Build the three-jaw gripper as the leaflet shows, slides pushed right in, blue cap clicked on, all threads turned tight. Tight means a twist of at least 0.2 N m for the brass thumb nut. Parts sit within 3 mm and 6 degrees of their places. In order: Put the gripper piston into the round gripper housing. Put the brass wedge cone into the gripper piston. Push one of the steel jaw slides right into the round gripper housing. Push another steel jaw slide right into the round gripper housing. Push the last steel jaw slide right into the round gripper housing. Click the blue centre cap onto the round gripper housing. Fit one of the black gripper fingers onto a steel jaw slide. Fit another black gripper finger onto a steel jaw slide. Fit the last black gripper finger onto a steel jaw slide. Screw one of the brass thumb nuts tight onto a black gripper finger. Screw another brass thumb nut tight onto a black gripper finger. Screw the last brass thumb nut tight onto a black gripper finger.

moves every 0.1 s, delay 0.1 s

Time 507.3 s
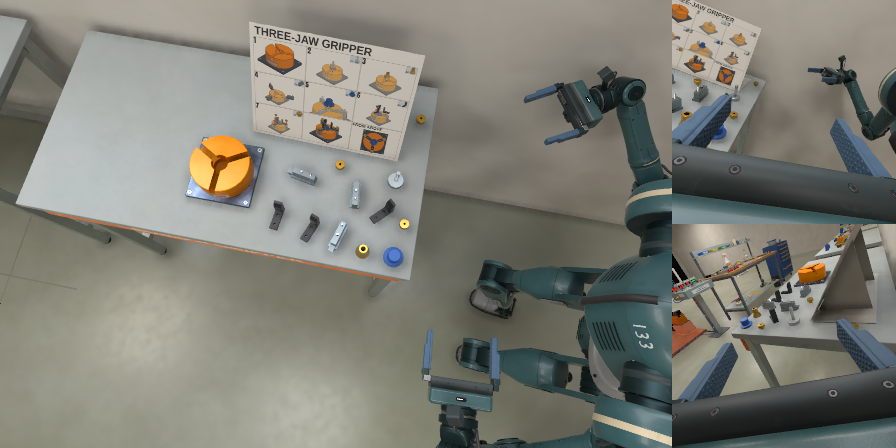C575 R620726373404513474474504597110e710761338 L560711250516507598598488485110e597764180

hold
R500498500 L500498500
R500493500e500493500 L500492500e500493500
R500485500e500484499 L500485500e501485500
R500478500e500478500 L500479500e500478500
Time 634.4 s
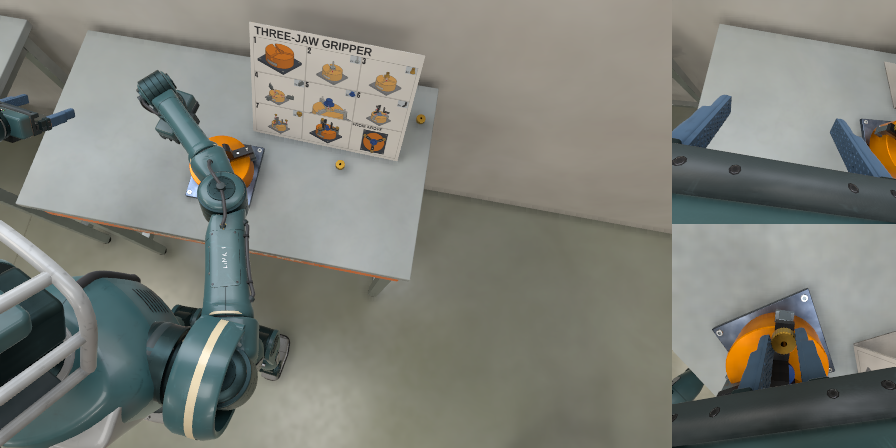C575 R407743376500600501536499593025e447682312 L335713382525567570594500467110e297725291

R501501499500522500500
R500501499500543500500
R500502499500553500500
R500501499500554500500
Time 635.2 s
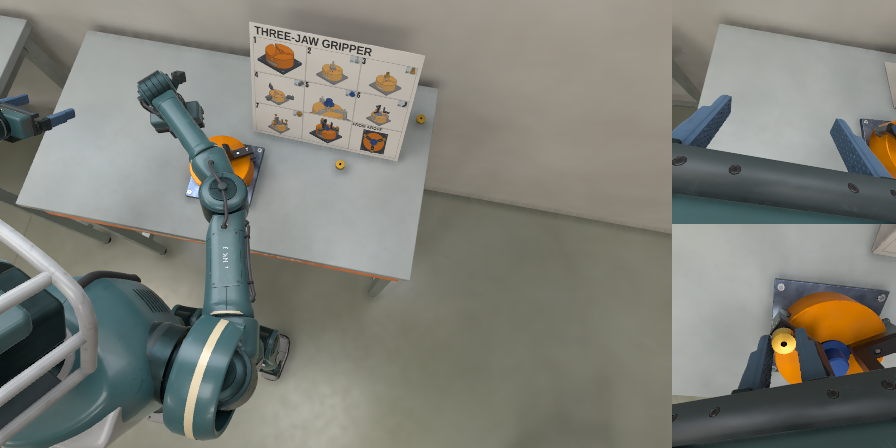C575 R407743376500600501600500503025e447683312 L335713382525567570594500467110e297725291

R499501499500553500500
R499501499500553500500
R499501499499553500500
R499501500499553500500
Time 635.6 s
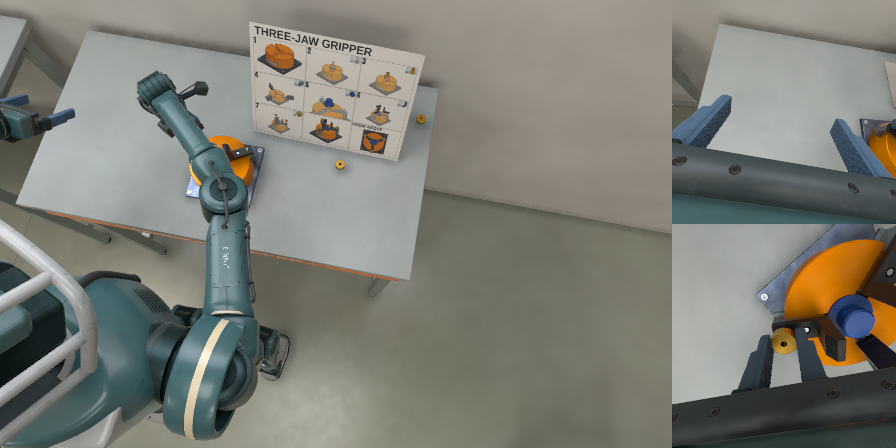C575 R406743376500600501573501432025e447683312 L335713382525567570594500467110e297725291

R499501500499554500500
R499501500500554500500
R499501500500553500500
R499501500500553500500
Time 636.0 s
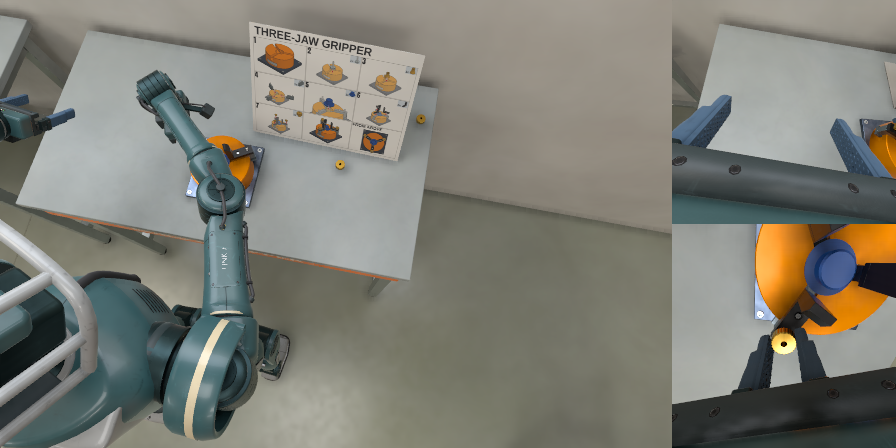C575 R406743376500600501504501400025e446684312 L335713382525567570594500467110e297725291

R499501500500553500500
R500501500500550501500
R500501500500532501500
hold
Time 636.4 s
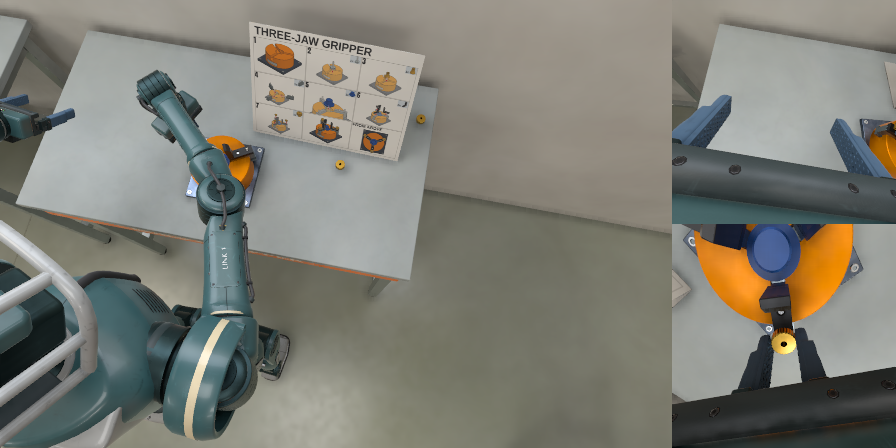C575 R406743376500600501437500422025e445684312 L335713382525567570594500467110e297725291

R499501500500502500500
hold
hold
R499502500500499500510
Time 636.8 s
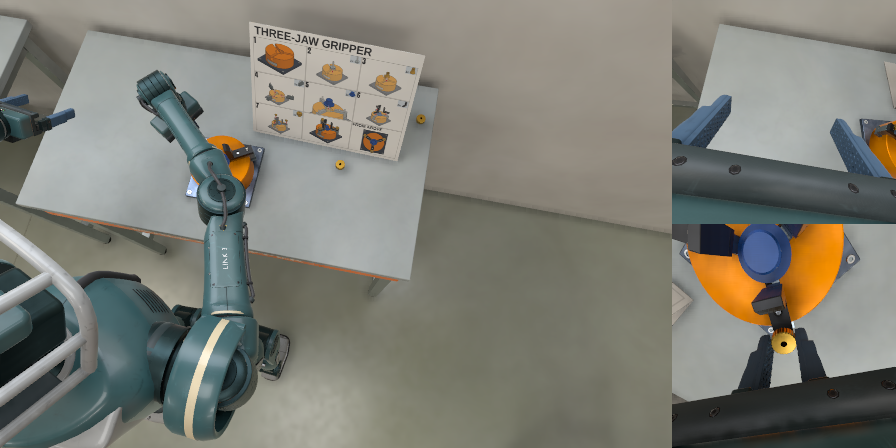C575 R406743376500600501433501426025e445684312 L335713382525567570594500467110e297725291

R499502500500499500508
hold
R501499501
R501499501500497500500
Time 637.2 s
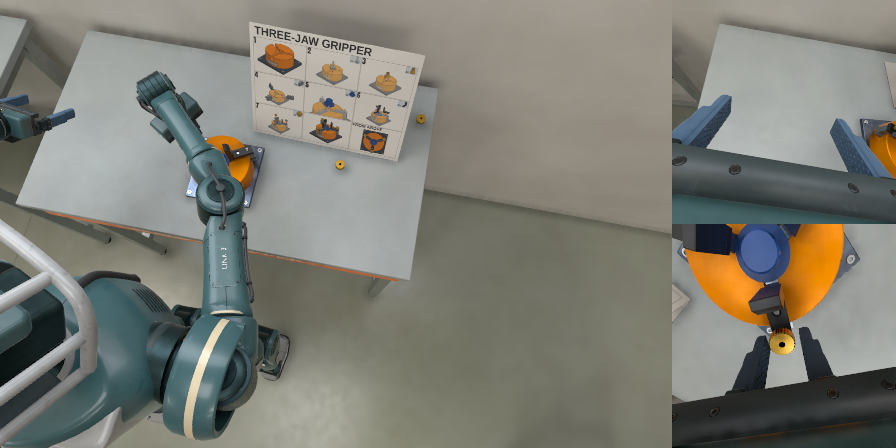C575 R406744376500600501434501425033e445684312 L335713382525567570594500467110e297725291

R500499500500479500500
R500500499500458500500
R500500499500448500500
R501499500500447500500
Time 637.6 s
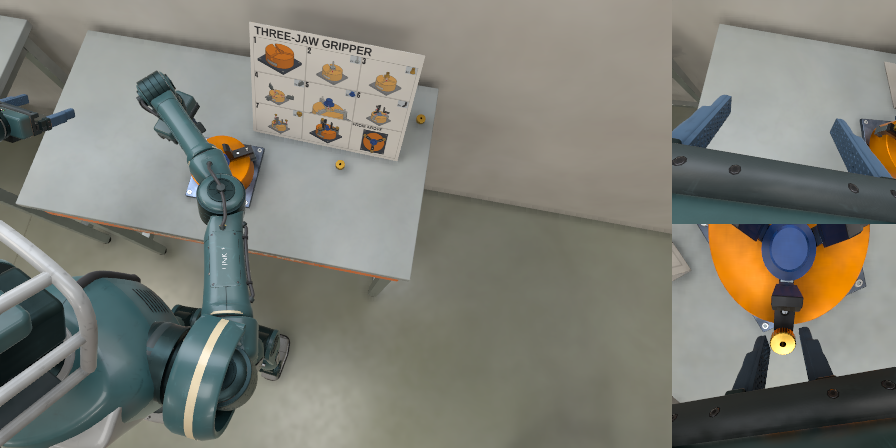C575 R406744376500600501468501405033e446684312 L335713382525567570594500467110e297725291

R501499500500446500500
R501500500499446500500e499502499
R500500500499447500500
R500500500500447500500
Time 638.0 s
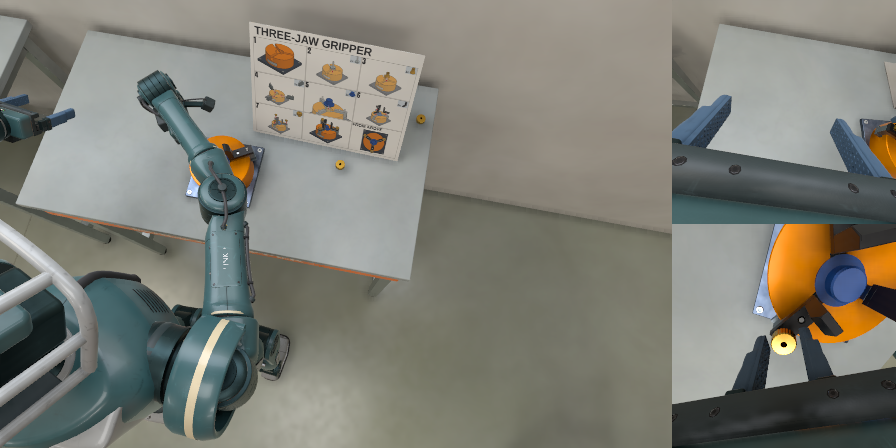C575 R407744376500600500544500410033e446684312 L335713382525567570594500467110e297725291

R500499500500446500500
R500500500500446500500
R500500500500447500500
R500500500500447501500
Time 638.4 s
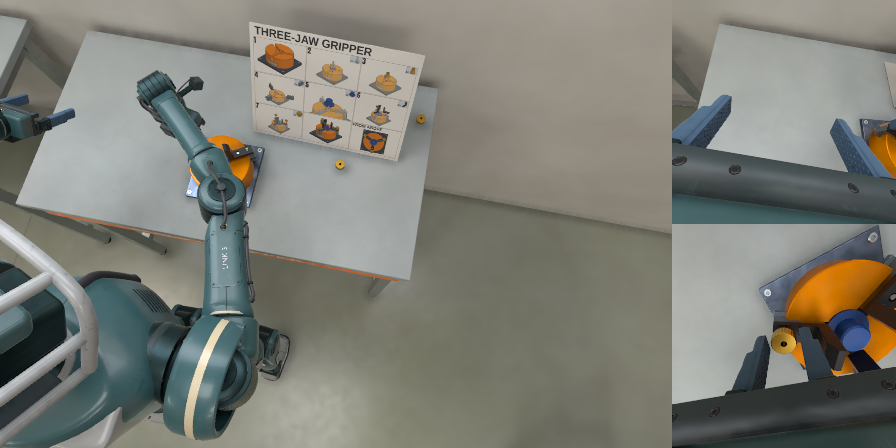C575 R406744376500600501594500467033e446683312 L335713382525567570594500467110e297725292

R500500500500446500500
R500500500500447500500
R500500500500447500500
R500500500500447500500
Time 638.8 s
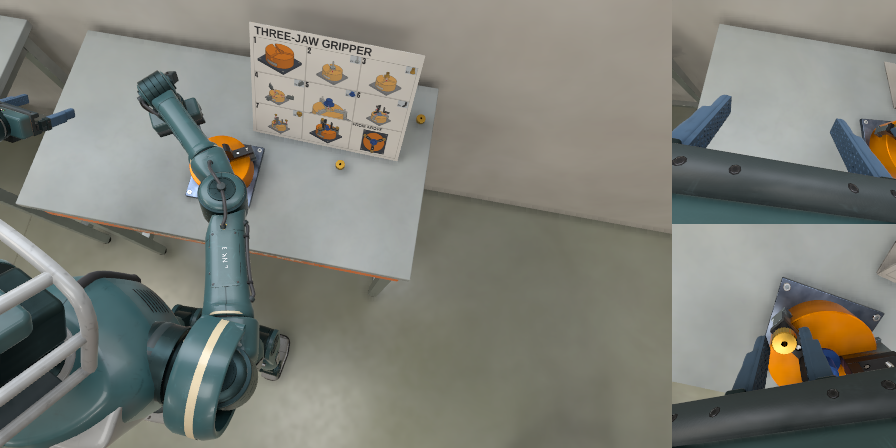C575 R406744376500600501591500542033e447683312 L335713382525567570594500467110e297725292

R500500500500446500500
R500500500500446500500
R500500500500447500500
R500500500500447500500
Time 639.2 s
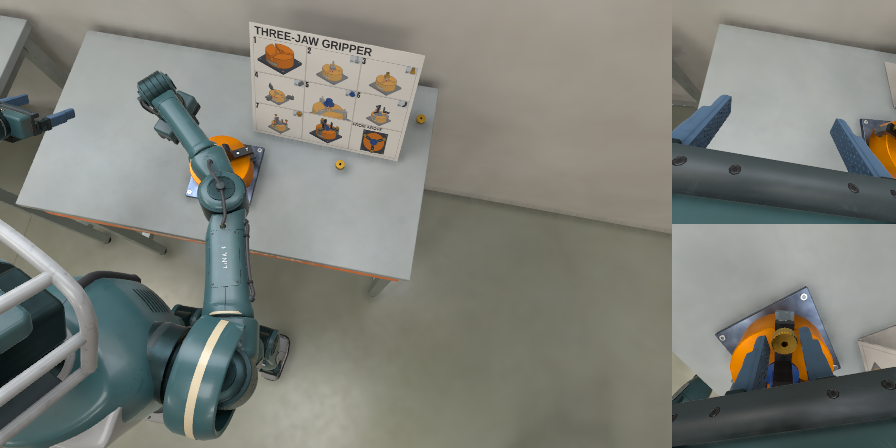C575 R407744376500600501534499594033e447682312 L335713382525567570594500467110e297725292

R500500500499446500500
R500500500499446500500
R499500500500446500500
R500500501500446500500
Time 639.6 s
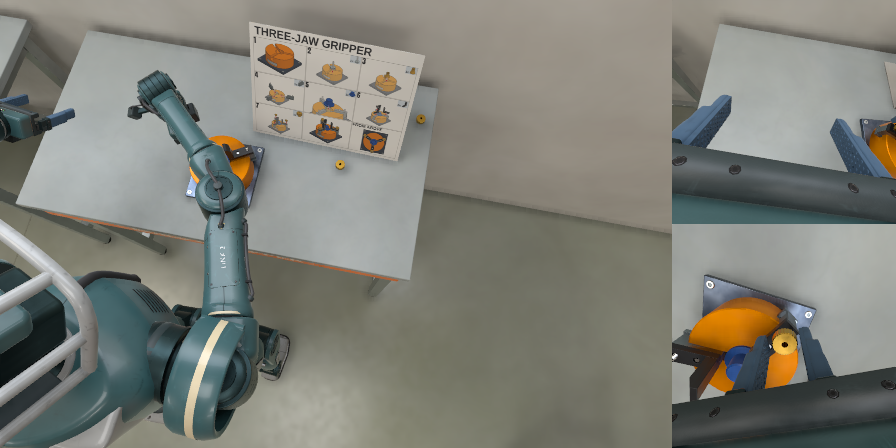C575 R407744376500600500459500591033e447682312 L335713382525567570594500467110e297725292

R501500500500446500500
R500500500500447500500
R500500500500446500500
R500499500500446500500
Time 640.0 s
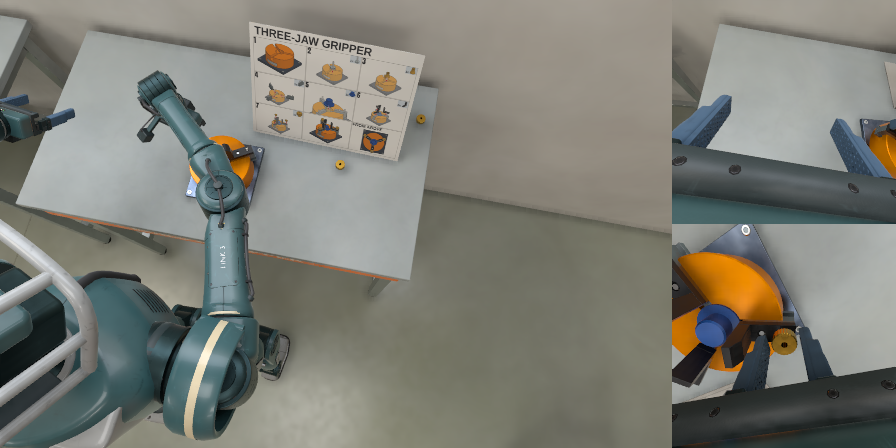C575 R407744376500600501407500536033e447681312 L335713382525567570594500467110e297725292

R500499500500447500500
R500500500500451500500
R500500500499468500500
R500500500
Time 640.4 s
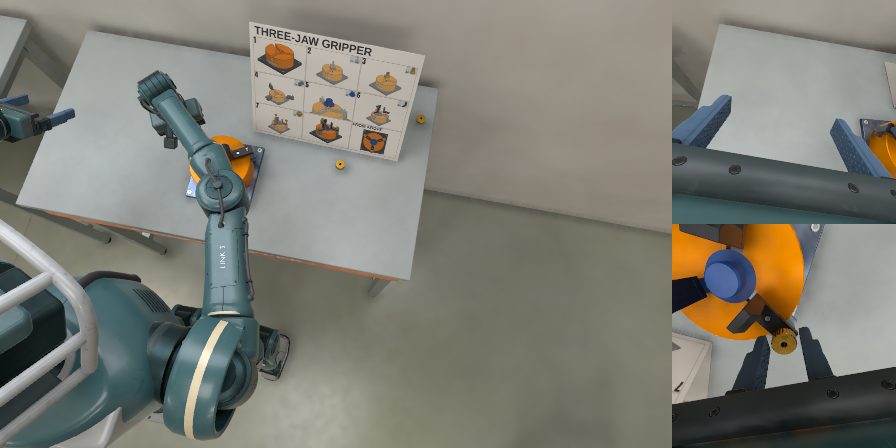C575 R407744376500600501406500465033e447681312 L335713382525567570594500467110e297725292

R500500500500498500500
hold
hold
R500500500500500500466
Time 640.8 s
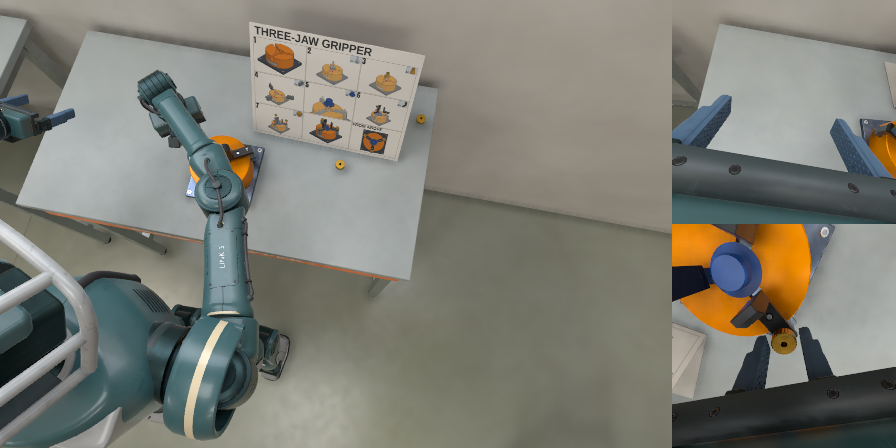C575 R407743376500600500408500460033e447681312 L335713382525567570594500467110e297725292

hold
hold
hold
R500500500500504500500
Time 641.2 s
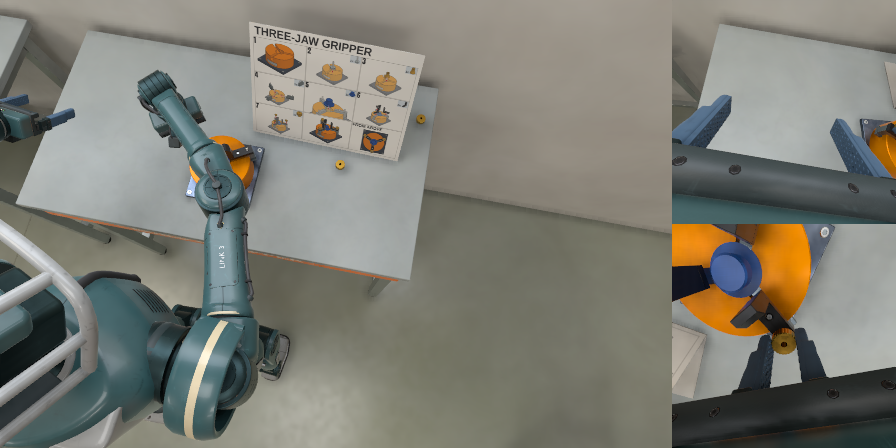C575 R407743376500600500408500460025e447681312 L335713382525567570594500467110e297725292

R500501500500522500500
R500501500500541500500
R500501500500552500500
R500501500500553500500
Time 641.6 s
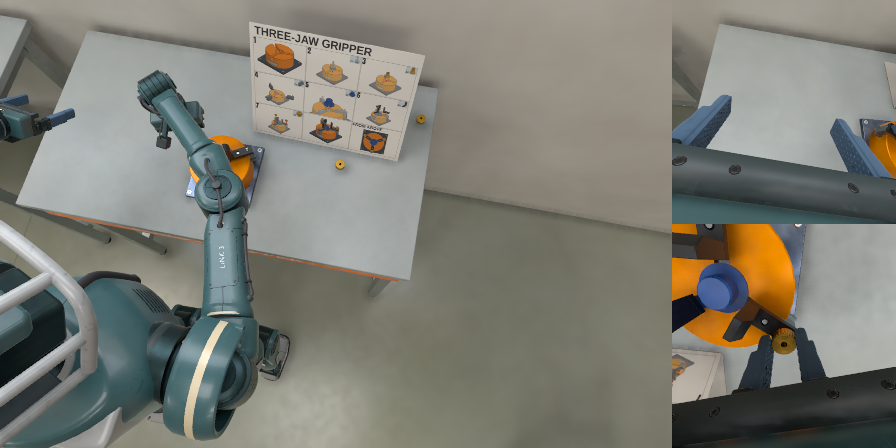C575 R407743376500600500400500499025e447681312 L335713382525567570594500467110e297725292

R500501500500553500500
R500501500500554500500
R500502500500554500500
R500502500500554500500e499505499
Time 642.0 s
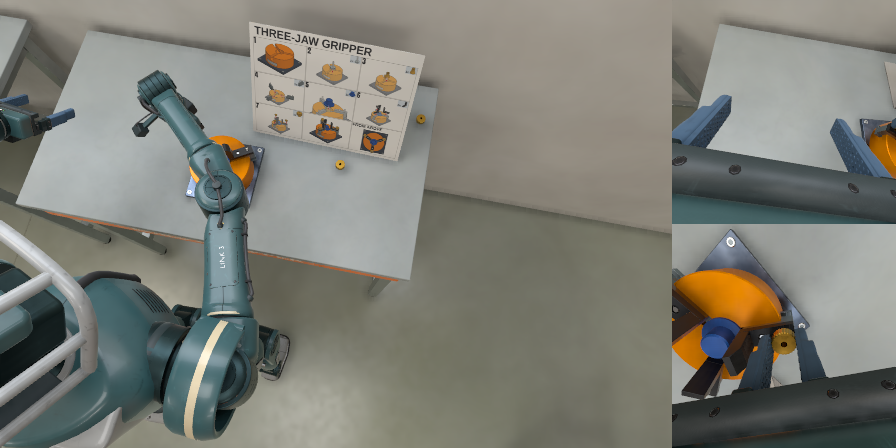C575 R407743376500600501428499569025e447681312 L335713382525567570594500467110e297725292

R500502500500554500500
R500502500500553500500
R500502500500553500500
R500502500500554500500
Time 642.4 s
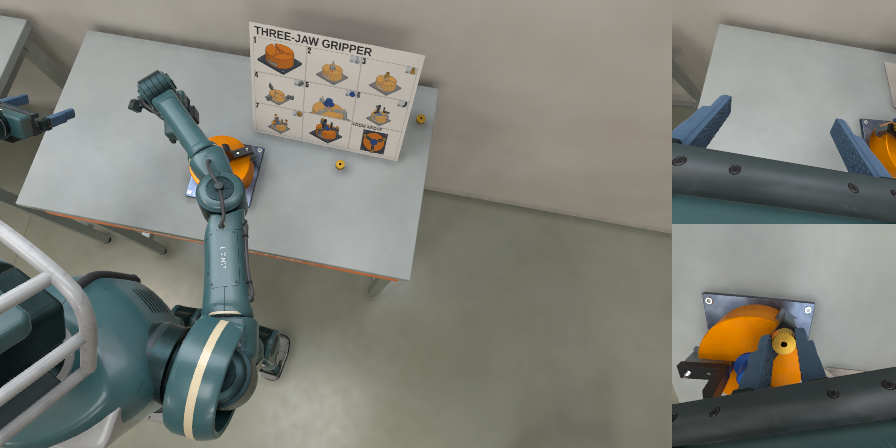C575 R407743376500600501498499600025e447682312 L335713382525567570594500467110e297725291

R500502500500554500500
R500502500500553500500
R500502499500554500500
R500502499500554500500
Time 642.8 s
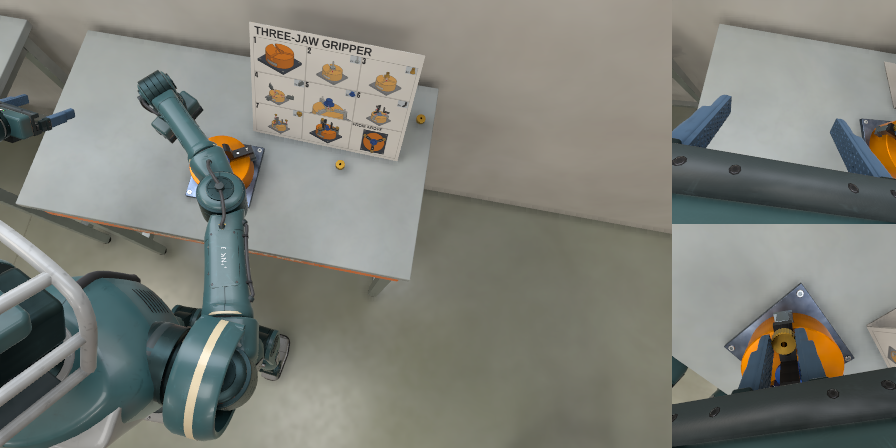C575 R407744376500600501568500573025e447682312 L335713382525567570594500467110e297725291

R500502499500554500500
R500502499500554500500
R500502499499553500500
R500502499499553500500
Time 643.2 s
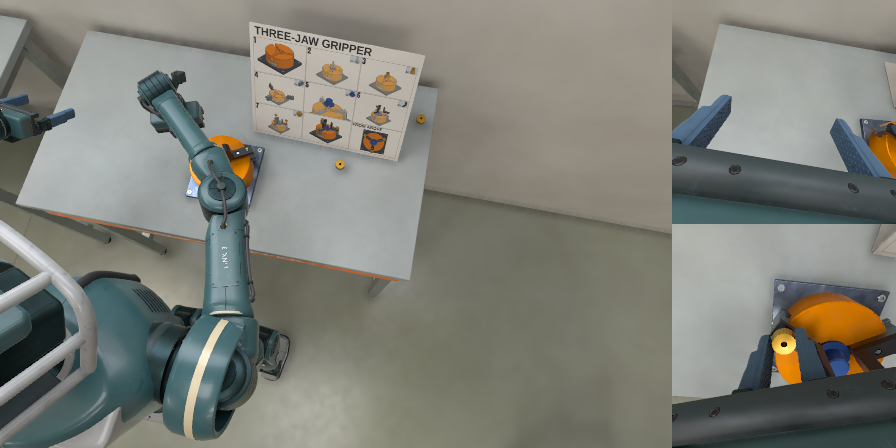C575 R407744376500600501600500503025e447683312 L335713382525567570594500467110e297725291

R500502499500554500500
R500502499500554500500
R500502499499553500500
R500502499500554500500
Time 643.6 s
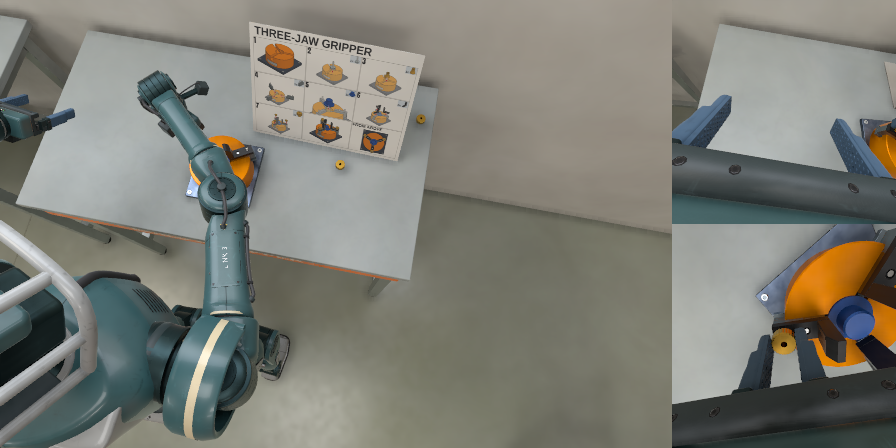C575 R407744376500600501573501432025e447683312 L335713382525567570594500467110e297725291

R500502499500554500500
R500502499499554500500e496506499
R500502499500553500500
R500502499500554500500
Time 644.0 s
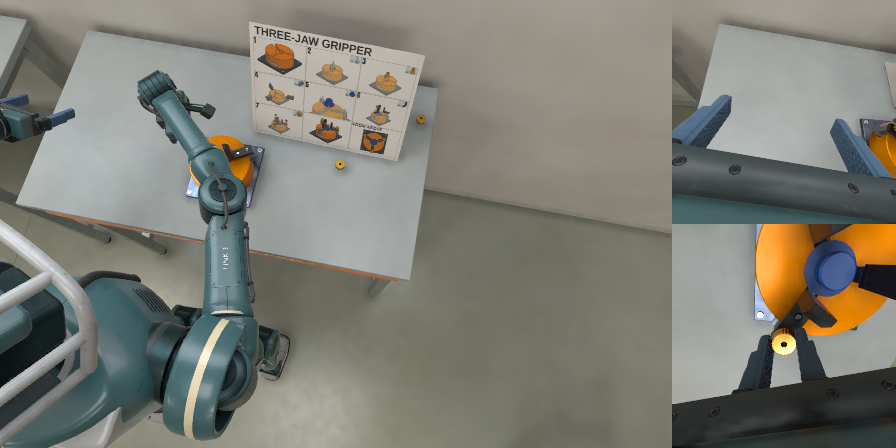C575 R407744376500600501504501400025e446684312 L335713382525567570594500467110e297725291

R500502500500554500500
R500502500499550500500
R500502500500532500500
R500502499500512500500
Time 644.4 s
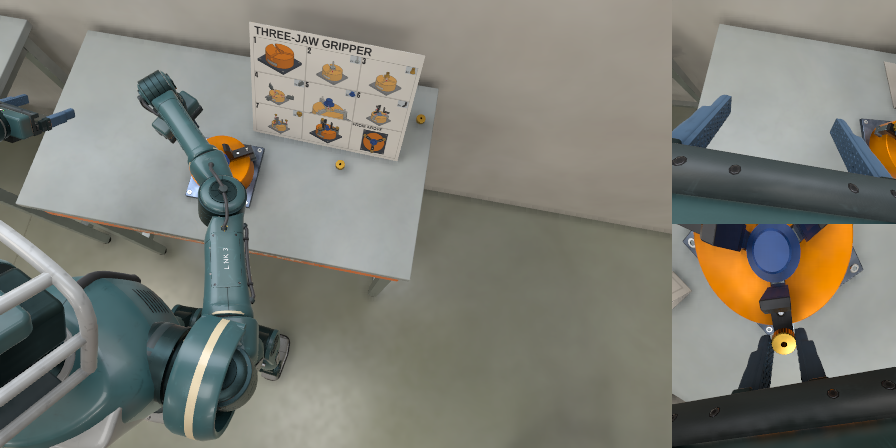C575 R407744376500600500436500423025e445685311 L335713382525567570594500467110e297725291

hold
hold
R500502500500500500510
R500502500500500500509
